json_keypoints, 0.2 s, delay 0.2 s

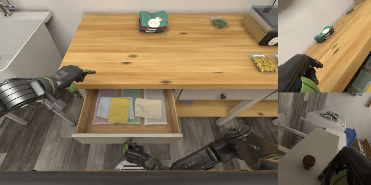R 259 43 660, 92 21 -34, -23 97 0, 0, tips 21 44 80, 18 46 124, 6 44 74, -10 40 66, -22 39 60. L 424 214 905, 33 -18 -93, -82 43 -38, 71, tips 15 12 123, 15 -104 124, 7 -43 74, -10 -40 66, -21 -39 60. Base. Head 0 56. Camera 102 1 1326, 55 0 -83, 0 -100 0
{"right": {"points": [148.7, 17.4, 700.9, 260.9, 32.9, 659.8, 256.4, 52.4, 659.8], "thumb": [21.1, 43.9, 80.2], "index": [17.7, 45.6, 123.7], "middle": [5.8, 43.9, 74.5], "ring": [-9.9, 40.3, 66.3], "little": [-22.3, 38.6, 59.8]}, "left": {"points": [384.1, 235.8, 1016.0, 386.8, 233.8, 887.8, 461.2, 194.6, 922.2], "thumb": [15.1, 11.9, 122.9], "index": [15.2, -104.4, 124.1], "middle": [6.5, -43.4, 74.3], "ring": [-9.9, -40.0, 66.0], "little": [-21.5, -39.2, 59.7]}, "base": [0.0, 0.0, 0.000], "head": [-0.001, 0.977]}

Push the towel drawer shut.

{"right": {"points": [193.7, 17.7, 700.7, 306.2, 32.1, 660.2, 301.9, 51.6, 660.1], "thumb": [21.4, 44.2, 80.1], "index": [17.4, 47.8, 124.2], "middle": [5.8, 43.9, 74.4], "ring": [-9.9, 40.3, 66.2], "little": [-22.3, 38.6, 59.7]}, "left": {"points": [384.3, 235.7, 1016.0, 387.1, 233.7, 887.8, 461.4, 194.5, 922.1], "thumb": [15.2, 11.6, 123.2], "index": [15.2, -106.0, 123.9], "middle": [6.5, -43.5, 74.4], "little": [-21.5, -39.4, 59.5]}, "base": [0.2, -0.1, 0.000], "head": [0.000, 0.977]}
